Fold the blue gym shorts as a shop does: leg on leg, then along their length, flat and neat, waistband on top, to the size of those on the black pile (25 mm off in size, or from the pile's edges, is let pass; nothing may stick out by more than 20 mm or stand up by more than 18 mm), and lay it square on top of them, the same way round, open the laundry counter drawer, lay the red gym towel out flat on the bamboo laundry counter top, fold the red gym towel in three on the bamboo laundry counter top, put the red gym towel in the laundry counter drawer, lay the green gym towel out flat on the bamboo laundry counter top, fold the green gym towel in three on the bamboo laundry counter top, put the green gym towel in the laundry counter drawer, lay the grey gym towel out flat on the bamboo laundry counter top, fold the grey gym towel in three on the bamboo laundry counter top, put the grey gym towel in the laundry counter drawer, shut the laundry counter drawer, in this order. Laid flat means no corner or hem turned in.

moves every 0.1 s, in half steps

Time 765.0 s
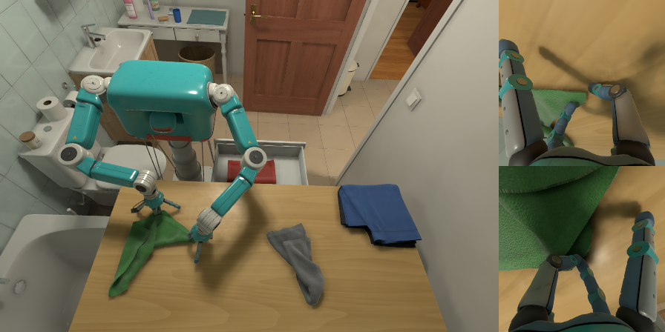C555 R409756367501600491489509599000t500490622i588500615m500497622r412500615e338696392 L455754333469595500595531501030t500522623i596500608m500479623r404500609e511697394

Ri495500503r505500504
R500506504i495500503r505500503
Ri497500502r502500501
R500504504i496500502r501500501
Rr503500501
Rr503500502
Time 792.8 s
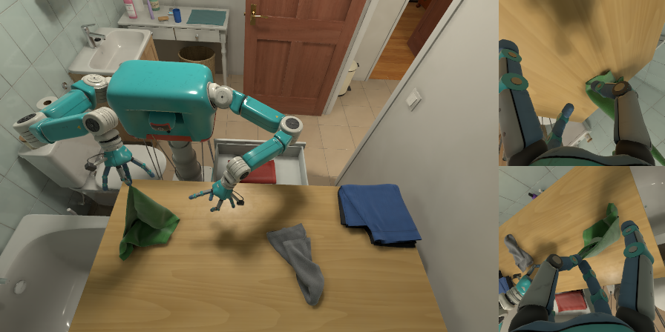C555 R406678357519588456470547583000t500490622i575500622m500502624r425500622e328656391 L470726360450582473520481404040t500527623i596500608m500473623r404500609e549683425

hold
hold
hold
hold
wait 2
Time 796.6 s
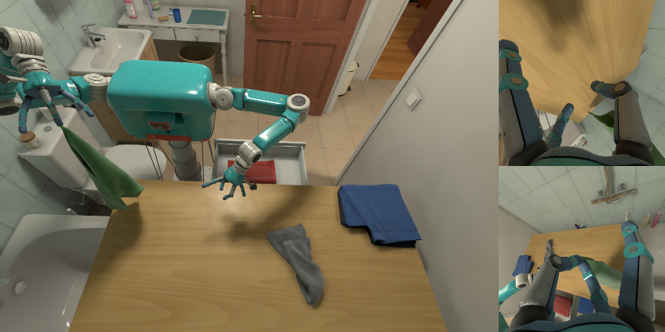C555 R379619367542558430452580537000t500491622i575500622m500502624r425500622e303637408 L481720370452579461530474408040t500527623i596500608m500473623r404500609e556669443

hold
hold
hold
hold
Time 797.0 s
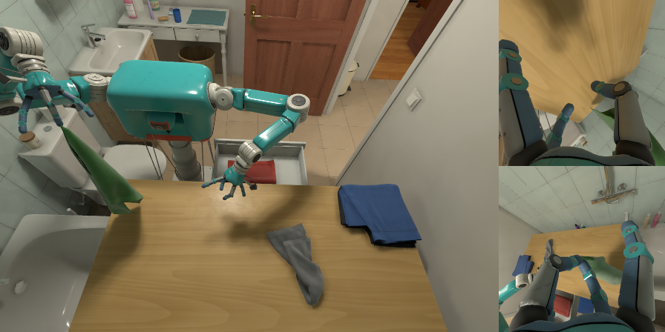C555 R379619367542558430452580537000t500491622i575500622m500502624r425500622e303637408 L481720370452579461530474408040t500527623i596500608m500473623r404500609e556669443

hold
hold
hold
hold
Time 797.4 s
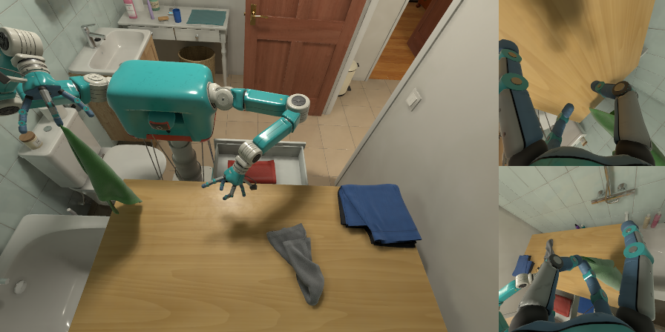C555 R379619367542558430452580537000t500491622i575500622m500502624r425500622e303637408 L481720370452579461530474408040t500527623i596500608m500473623r404500609e556669443

hold
hold
hold
hold
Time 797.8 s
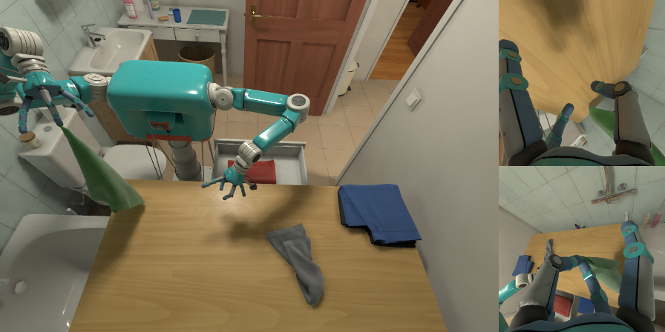C555 R379619367542558430452580537000t500491622i575500622m500502624r425500622e303637408 L481720370452579461530474408040t500527623i596500608m500473623r404500609e556669443

hold
hold
hold
hold
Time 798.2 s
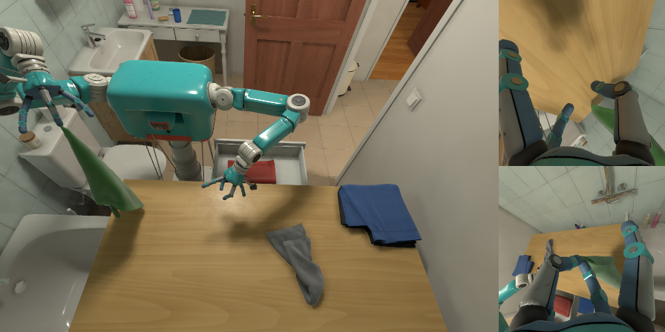C555 R379619367542558430452580537000t500491622i575500622m500502624r425500622e303637408 L481720370452579461530474408040t500527623i596500608m500473623r404500609e556669443

hold
hold
hold
hold
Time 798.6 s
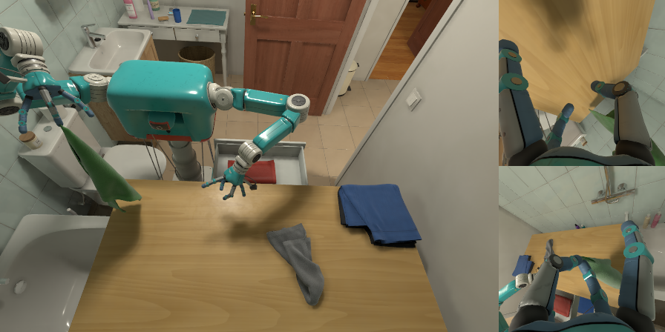C555 R379619367542558430452580537000t500491622i575500622m500502624r425500622e303637408 L481720370452579461530474408040t500527623i596500608m500473623r404500609e556669443

hold
hold
hold
hold
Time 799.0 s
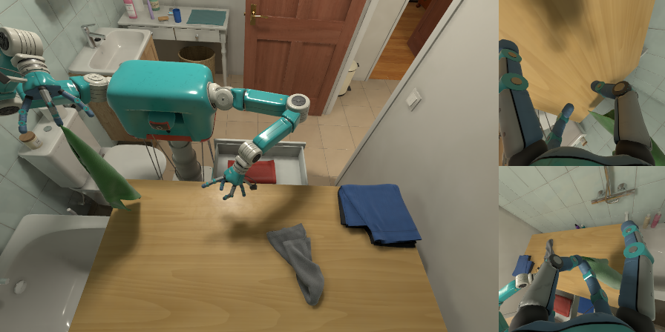C555 R379619367542558430452580537000t500491622i575500622m500502624r425500622e303637408 L481720370452579461530474408040t500527623i596500608m500473623r404500609e556669443

hold
hold
hold
hold
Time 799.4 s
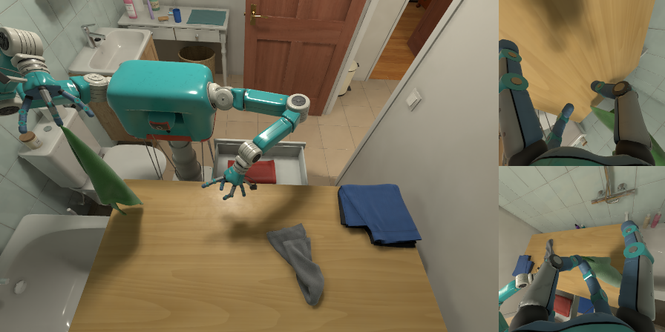C555 R379619367542558430452580537000t500491622i575500622m500502624r425500622e303637408 L481720370452579461530474408040t500527623i596500608m500473623r404500609e556669443

hold
hold
hold
hold
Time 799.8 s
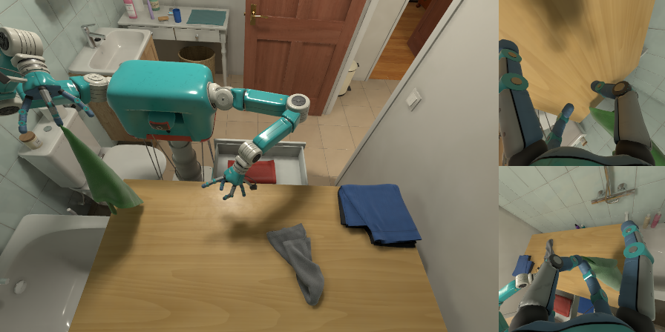C555 R379619367542558430452580537000t500491622i575500622m500502624r425500622e303637408 L481720370452579461530474408040t500527623i596500608m500473623r404500609e556669443

hold
hold
hold
hold
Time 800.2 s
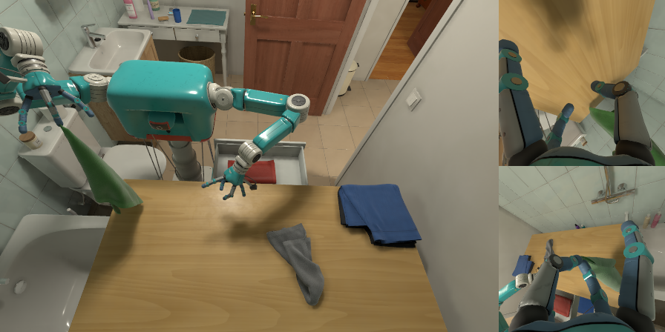C555 R379619367542558430452580537000t500491622i575500622m500502624r425500622e303637408 L481720370452579461530474408040t500527623i596500608m500473623r404500609e556669443

hold
hold
hold
hold
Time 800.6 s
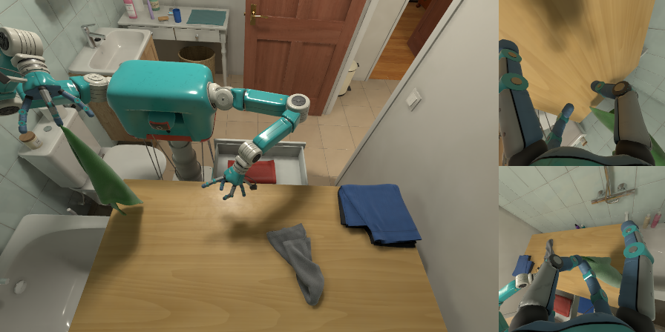C555 R379619367542558430452580537000t500491622i575500622m500502624r425500622e303637408 L481720370452579461530474408040t500527623i596500608m500473623r404500609e556669443

hold
hold
hold
R502512500502498500500 L508496506
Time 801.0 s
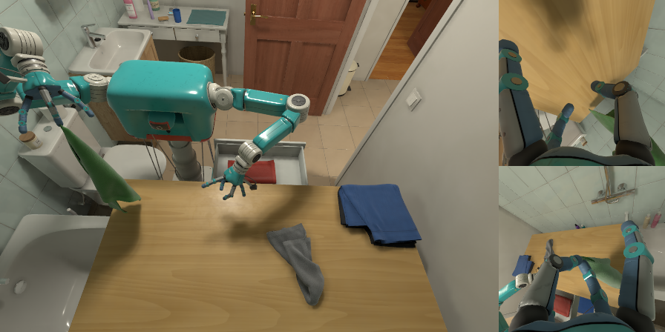C555 R379619367542558430452580537000t500491622i575500622m500502624r425500622e303637408 L481720370452579461530474408040t500527623i596500608m500473623r404500609e556669443

R504526498504498500500 L514496508
R506532496504498500500 L516496510
R508534494504498502500 L516496510
R512536492506496502500 L516496510
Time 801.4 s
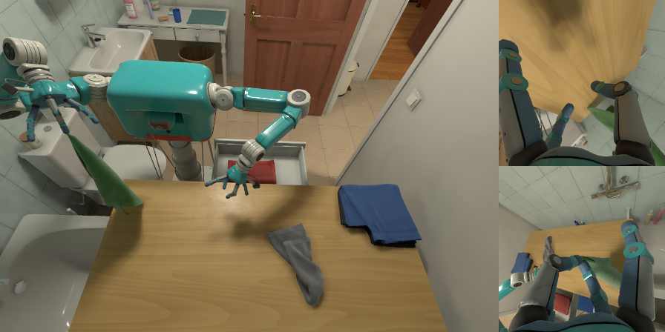C555 R380626366543560432451578539000t500491622i575500622m500502624r425500622e302641407 L485719371452579461530474408040t500527623i596500608m500473623r404500609e557666447

R514536492506496500500 L518498507
R516536490506496502500 L518498505
R520534487508496504500 L518498507
R526534485508496504500 L520498507
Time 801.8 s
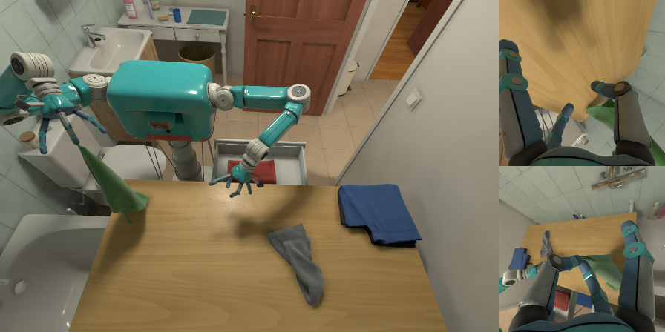C555 R384635363544564437449575541000t500491622i575500622m500502624r425500622e303645404 L489719372452579461530474408040t500527623i596500608m500473623r404500609e557662450

R530536483508496504500 L520498505498500502500
R533536481508496504500 L520498505
R537534479508496504500 L518496505
R539534479508496504500 L518496505498500502500
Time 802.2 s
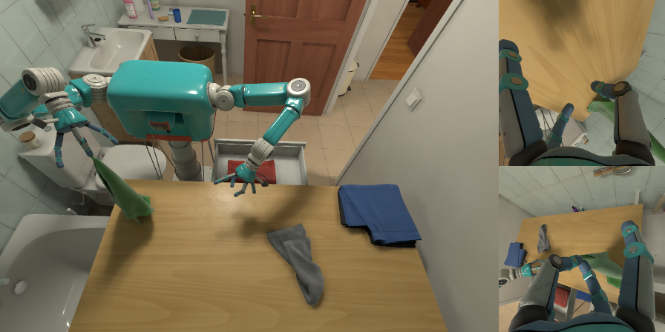C555 R391644359544569443445571544000t500491622i575500622m500502624r425500622e309648400 L493719373451578461530473409040t500527623i596500608m500473623r404500609e556657454

R539534479508496504500 L518498505
R541536481508494504500 L518498503
R541536481508494504500 L516498504500500502500
R541536481506496502500 L516498504
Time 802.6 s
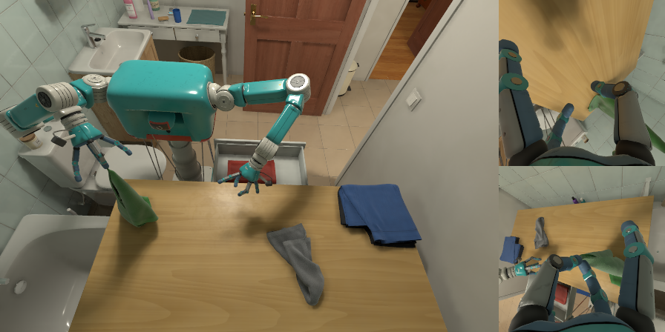C555 R400652354544574449441566547000t500491622i575500622m500502624r425500622e317651396 L497719374450577460531473409040t500527623i596500608m500473623r404500609e556654456

R541534483506496502500 L516498504498500502500
R542534485504496502500e530508489 L514498506
R542534485504496502500 L514500506500500502500
R542534485504496502500 L512500504
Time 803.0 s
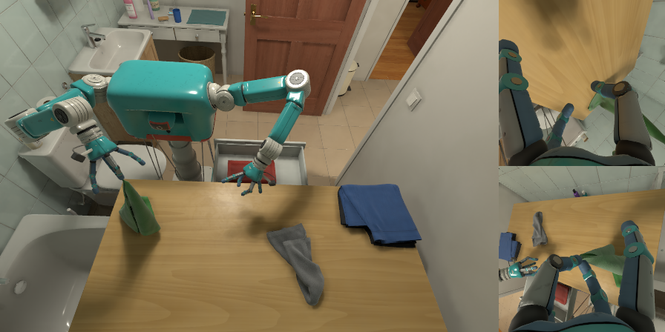C555 R409660350544577453439564547000t500491622i575500622m500502624r425500622e324653393 L500720375449576460531473409040t500527623i596500608m500473623r404500609e555651458

R543534483504496502500 L512500504500502502500
R543532483504496502500 L512500504
R544532485504496502500 L512500504500500502500
R544530487504496502500 L510500504
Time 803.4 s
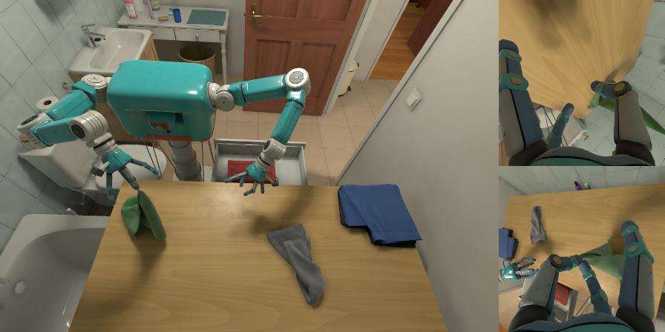C555 R419669346544579457437561548000t500491622i575500622m500502624r425500622e333656391 L503720375447575460531473409040t500527623i596500608m500473623r404500609e555650458

R544528487504496502500 L510500502500500502500
R542526487504498500500 L510500502
R542524487504498500500 L508500502
R540524489504498498500 L506498502
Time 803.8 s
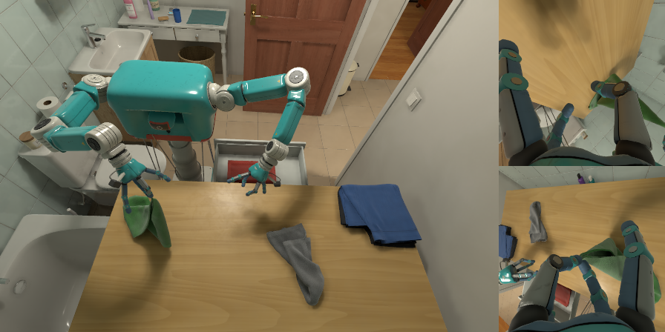C555 R428675343544581461435559548000t500491622i575500622m500502624r425500622e342659390 L505721375447575460531474409040t500527623i596500608m500473623r404500609e554649459

R540522489 L506500502
R538520489502500498500 L506500502
R538518489502498498500 L506500502
R536516491502498498500 L506500502
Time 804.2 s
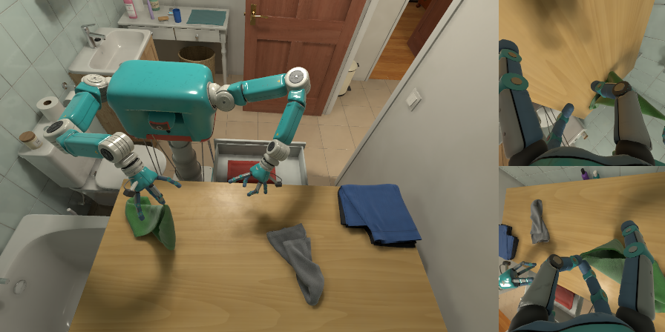C555 R437681340546581463435559549000t500491622i575500622m500502624r425500622e350661390 L506721375447575460531474409040t500527623i596500608m500473623r404500609e554649459

R534514491 L504500502
R530512493500500498500 L504500502
R528512495502500498500
R516506498
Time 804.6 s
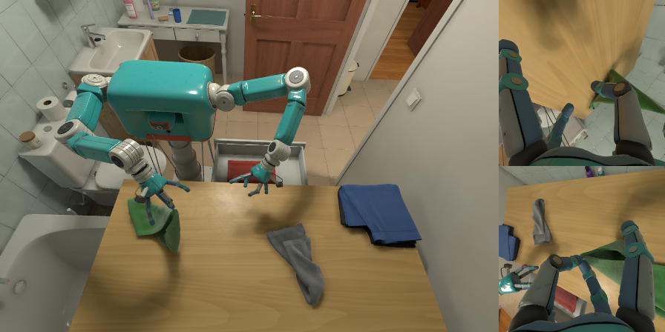C555 R444684338547581465436559550000t500491622i575500622m500502624r425500622e358662391 L507722375447575460531474409040t500527623i596500608m500473623r404500609e554649459

hold
hold
hold
hold
hold
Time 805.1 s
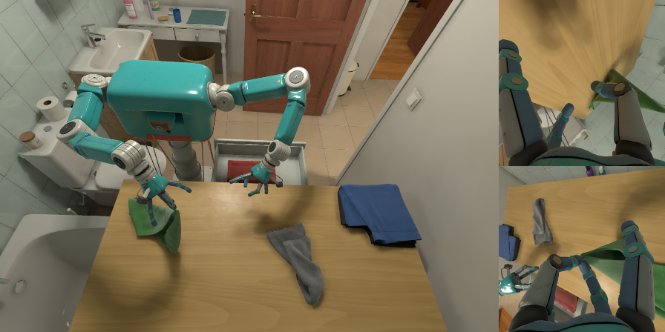C555 R445684338547581465436559550000t500491622i575500622m500502624r425500622e358662391 L507722375447575460531474409040t500527623i596500608m500473623r404500609e554649459

E506508
E522527
E539549
E546557
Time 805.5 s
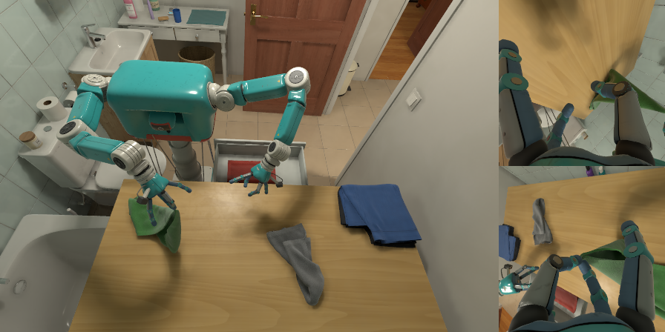C555 R445684338547581465436559550000t500491622i575500622m500502624r425500622e358662391 L507722375447575460531474409040t500527623i596500608m500473623r404500609e554649459

E536545
hold
hold
hold
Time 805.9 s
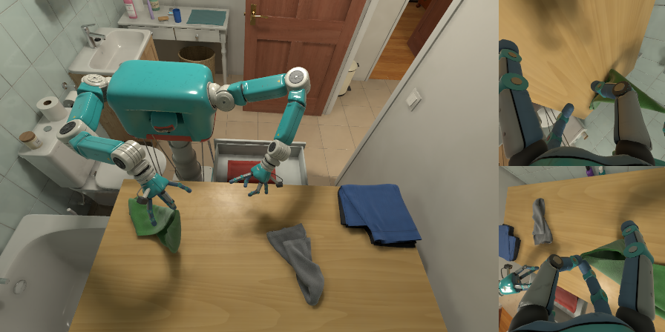C555 R445684338547581465436559550000t500491622i575500622m500502624r425500622e358662391 L507722375447575460531474409040t500527623i596500608m500473623r404500609e554649459

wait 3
E500499
E492486
E477460
E462435
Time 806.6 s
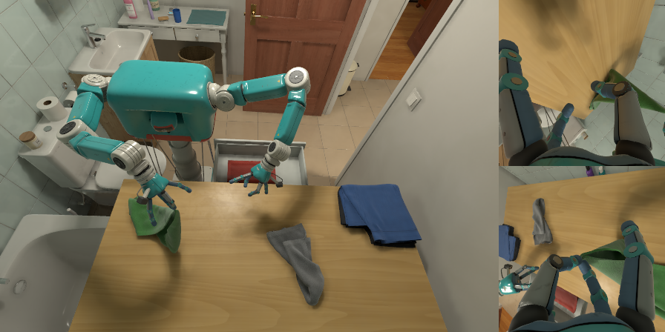C555 R445684338547581465436559550000t500491622i575500622m500502624r425500622e358662391 L507722375447575460531474409040t500527623i596500608m500473623r404500609e554649459

E457425
E465438
hold
hold
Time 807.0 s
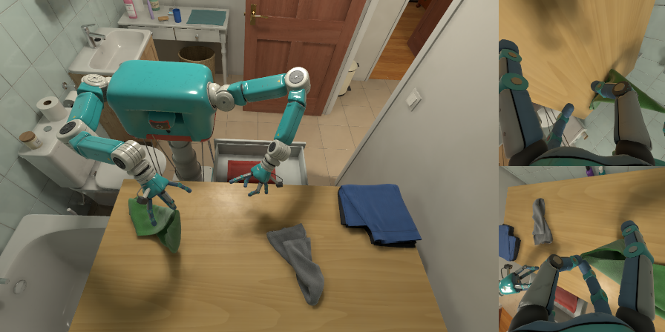C555 R445684338547581465436559550000t500491622i575500622m500502624r425500622e358662391 L507722375447575460531474409040t500527623i596500608m500473623r404500609e554649459

hold
hold
hold
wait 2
R490486504500504498500
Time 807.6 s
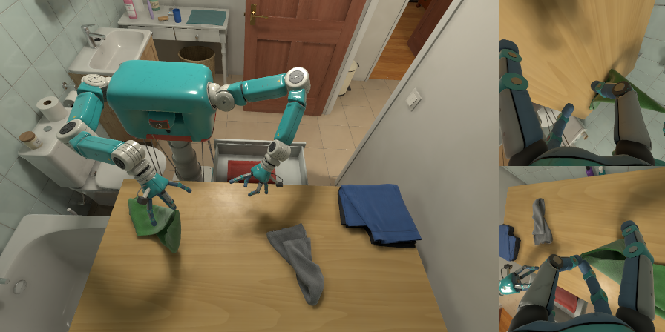C555 R445684338547581465436559550000t500491622i575500622m500502624r425500622e358662391 L507722375447575460531474409040t500527623i596500608m500473623r404500609e554649459

R480474507500506498500 L498496500
R474468509500508498500 L494496502498500500500
R472464511500510496500 L494496502
R472464511500510496500 L494496502498500502500
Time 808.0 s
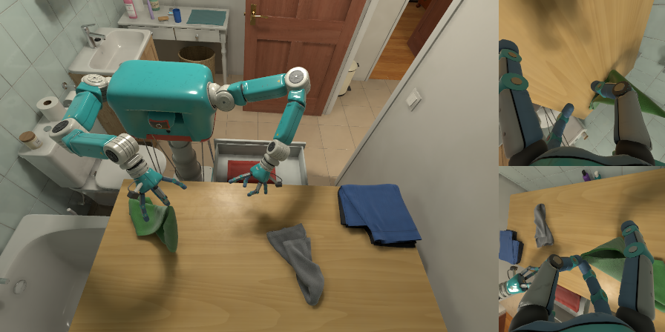C555 R439679340547580462441560553000t500491622i575500622m500502624r425500622e353660390 L506721375447574460531473409040t500527623i596500608m500473623r404500609e554649459

R472466509500510498500 L492494502
R472464509500510498500 L494494502
R470462511500512496500 L494494502
R470462511500512496500 L492494502
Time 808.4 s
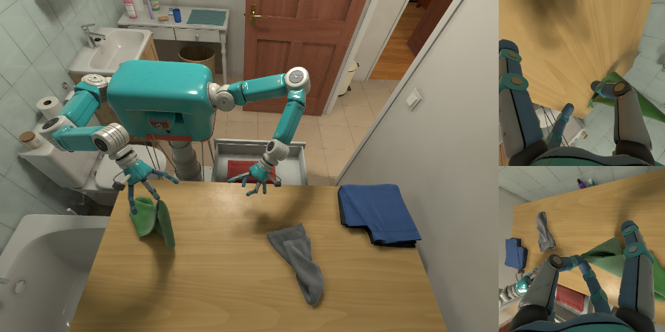C555 R433671341545579458447561558000t500491622i575500622m500502624r425500622e347657390 L505721375446574459531473409040t500527623i596500608m500473623r404500609e554649459

R470462511500512496500 L490494500498500500500
R470460511500512496500 L490492500
R470460509500512496500 L490492502
R468460509500514496500 L490492502498500502500
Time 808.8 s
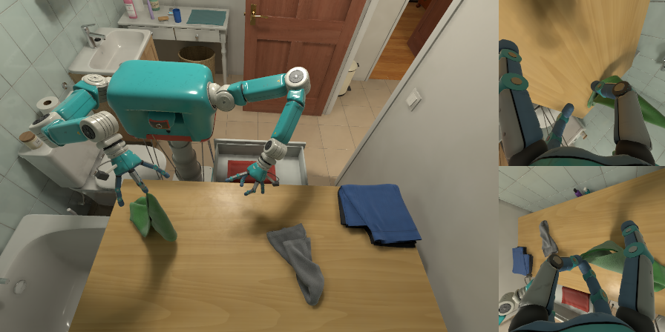C555 R426663343544577454454563563000t500491622i575500622m500502624r425500622e342654391 L502720375446573459531472409040t500527623i596500608m500473623r404500609e554649459

R470462509500514496500 L490492502
R472462509500514496500 L490492502
R472460509500514496500e478474509 L488492502
R470460509500514496500 L486490502498500500500
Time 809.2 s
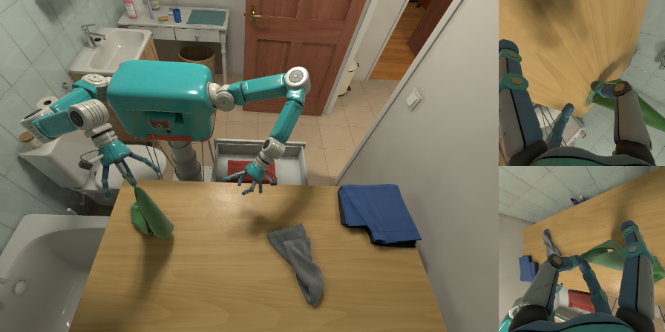C555 R420655344541576449464564567000t500491622i575500622m500502624r425500622e337649392 L500719375445573458532472409040t500527623i596500608m500473623r404500609e554649459

R472460507500514496500 L486490502
R474462505500514496500 L486490502498500500500
R474462503500516494500 L486490500498498502500
R474462503502518490500 L484488500498498502500
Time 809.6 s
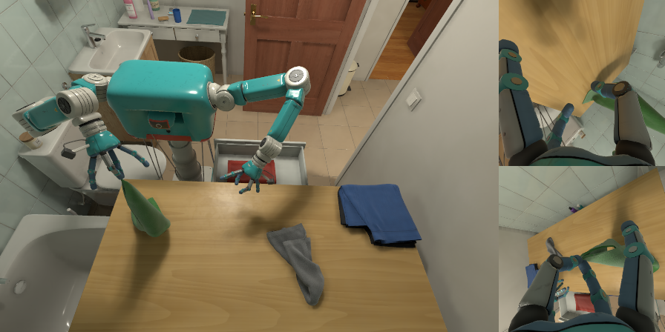C555 R414647345538574445474566571000t500493621i575500622m500500622r425500622e334645394 L497717375445572457532471410040t500527623i596500608m500473623r404500609e554649459

R474460503504522486500 L482488503496498502500
R474460503506524484500 L480486503496496502500
R476460503506522484500 L480486503
R474460503505522482500m500473474 L478484501496498500500
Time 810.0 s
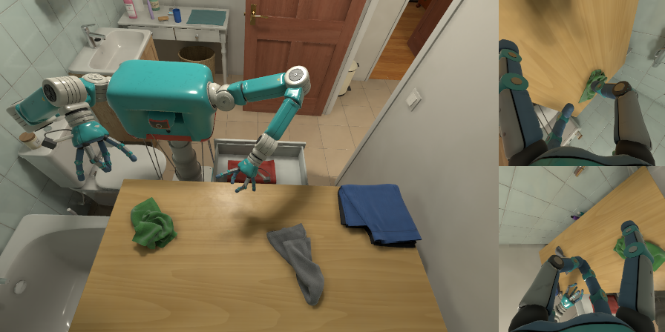C555 R408639345537572441494565576000t500493621i575500622m500500622r425500622e331641395 L493714375445570454535469411040t500527623i596500608m500473623r404500609e554648459

R474458501505524482500 L476482501496496502500
R474458501505524482500 L476482501496496502500
R476460503506524484500t500512492i496500502m500480483r505500502 L476482501496496502500
R478462501506524484500t500505497i494500502m500489492r506500502 L474482501
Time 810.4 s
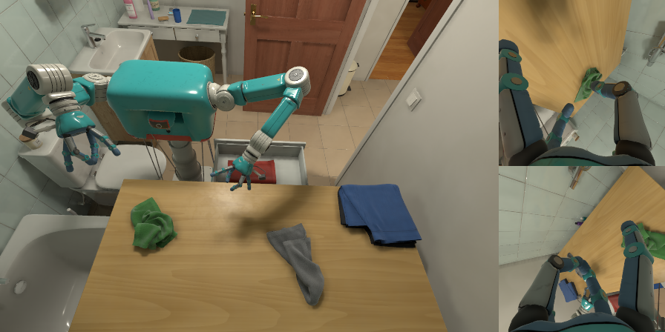C555 R403631345535570438516561578000t500493621i574500622m500500622r425500622e330638397 L488711375446568451538467413040t500527623i596500608m500473623r404500609e554649458

R480462501505522482500t500498500i495500502m500499498 L474482501498498502500
R480466501505522482500t500497500i504500498r496500499 L474482501496496502500
R482472501506522484500i510500496m500499498r490500496 L478482501496496502500
R490482502502514490500i512500494r488500495 L486486500
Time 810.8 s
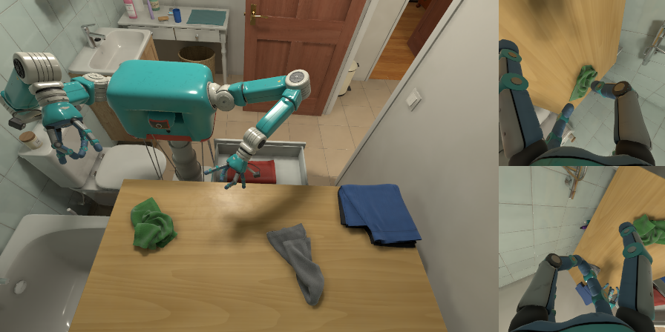C555 R398624344533568435537554576000t500490621i574500622m500502622r425500622e329635399 L482708375446566448540466415040t500527623i596500608m500473623r404500609e555651457

R498492502t500504498i510500495m500493496r490500495
R500496502500500500500t500499502i518500488m500503502r482500488
L500498502
Rt500499502
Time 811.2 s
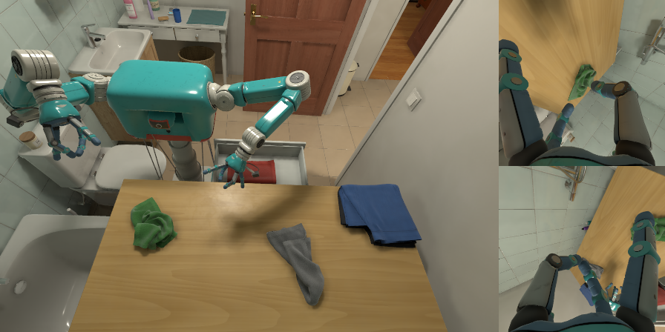C555 R398623345533568435540553575000t500489622i592500612m500503622r408500612e329635399 L482707375446566448540466415040t500527623i596500608m500473623r404500609e555651457

R500496502500502500500t500502501m500501501 L498498502
R496490502502510494500t500503500 L490494502498498500500
R492484502506520486500t500504500 L480488503498496500500
R490482502508524484500t500505500m500499500 L476486503498496500500
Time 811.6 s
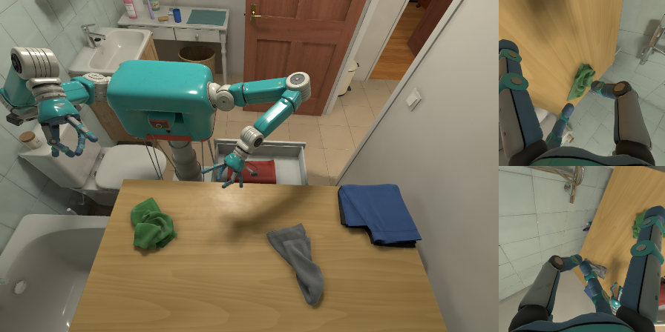C555 R397621345531568433548549573000t500492623i596500609m500504623r404500609e329634399 L479706375447566446542465416040t500527623i596500608m500473623r404500609e555653456

R492486502505524482500 L480486501496496500500
R496490500505522482500t500505497m500491495 L482488501496498502500
R498494500507522482500t500513491i498500502m500478485r502500502 L482488501498498502500
R498496502507520480500t500515490i493500505m500476483r507500505 L484488500498498502500
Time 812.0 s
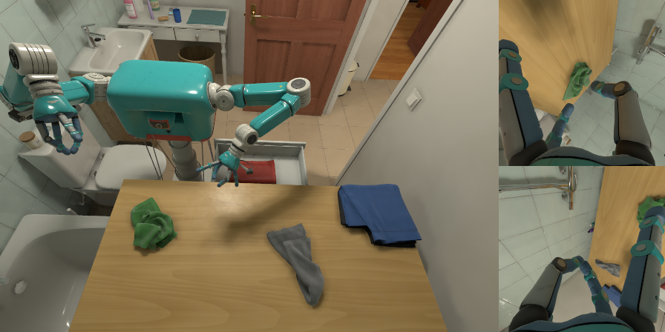C555 R396620344529567432566538565000t500495623i596500609m500503623r404500609e330633400 L475704375447564444544464418040t500527623i596500608m500473623r404500609e556658453

R498496502505520480500t500508495m500487492 L486488500498498502500
R498496500505520482500t500502498i495500504m500496497r505500504 L484488500
R500496500507520482500t500501498i494500504r506500504 L484488500498498502500
R500496500507520482500m500496497 L486490500
